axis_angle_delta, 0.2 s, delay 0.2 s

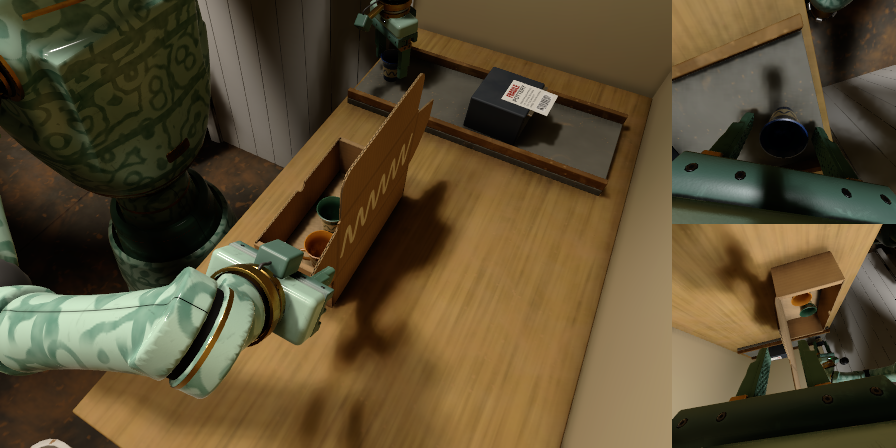R 597 -183 214, -5 74 -68, -100 -4 4, 37. L 405 424 61, 3 7 -100, -87 50 1, 76. Base. Camera 766 -397 669, -31 50 -81, 85 52 0

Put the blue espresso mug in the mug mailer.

right position: 0.0 0.0 0.0
left position: 0.0 0.0 -0.6; rotation: 0.27 -0.96 0.02 0.4
base: 0.0 0.0 0.0
